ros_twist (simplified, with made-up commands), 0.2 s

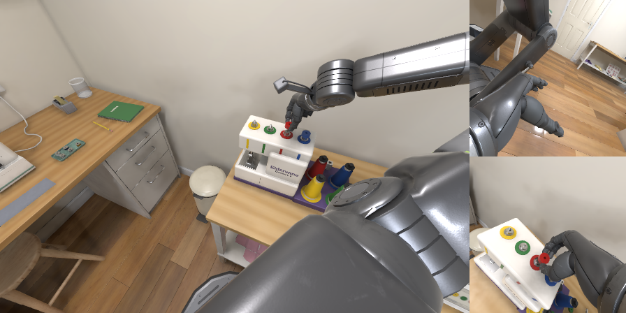R 313 -469 1041, 6 5 -100, 74 -68 1, 18, tips 16 30 124, 24 66 125, 6 62 124, -11 43 56, -22 42 51. L -83 334 539, -77 44 -47, 51 86 -3, 96, tips 15 12 123, 21 -106 124, 4 -106 125, -13 -107 122, -28 -104 102. Base. Head -37 49. Camera 58 -49 1418, 51 -40 -76, -61 -80 1

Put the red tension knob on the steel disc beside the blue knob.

right_twist: {linear: {x: 0.000, y: 0.002, z: -0.024}, angular: {x: -0.02, y: -0.01, z: 0.00}}
right_gripper: {position: 0.003}
right_thumb: {thumb_x: -0.005, thumb_y: -0.001, thumb_z: 0.002}
right_index: {index_x: 0.000, index_y: 0.000, index_z: 0.000}
right_middle: {middle_x: 0.000, middle_y: 0.000, middle_z: 0.000}
right_ring: {ring_x: 0.000, ring_y: 0.000, ring_z: 0.000}
right_little: {little_x: 0.000, little_y: 0.000, little_z: 0.000}
left_twist: {linear: {x: 0.000, y: 0.000, z: 0.000}, angular: {x: 0.00, y: 0.00, z: 0.00}}
left_gripper: {position: 0.096}
left_thumb: {thumb_x: 0.000, thumb_y: 0.000, thumb_z: 0.000}
left_index: {index_x: 0.000, index_y: 0.000, index_z: 0.000}
left_middle: {middle_x: 0.000, middle_y: 0.000, middle_z: 0.000}
left_ring: {ring_x: 0.000, ring_y: 0.000, ring_z: 0.000}
left_little: {little_x: 0.000, little_y: 0.000, little_z: 0.000}
cmd_vel: {linear: {x: 0.000, y: 0.000}, angular: {z: 0.00}}
head: {pan: 0.00, tilt: 0.00}
